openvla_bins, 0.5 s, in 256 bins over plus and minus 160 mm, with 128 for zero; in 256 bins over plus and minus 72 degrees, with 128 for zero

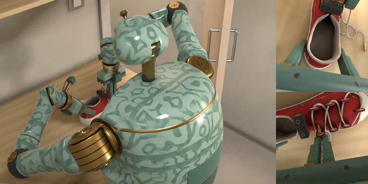R -105 7 1642, 0 83 56, 72 -39 58, 5. L -207 66 1627, 53 24 81, 71 40 -58, 63. Base. Camera 1041, -1 -82 -57

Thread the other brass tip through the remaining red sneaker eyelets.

128 128 128 128 128 128 45 128 128 128 128 128 128 124 128 128 128
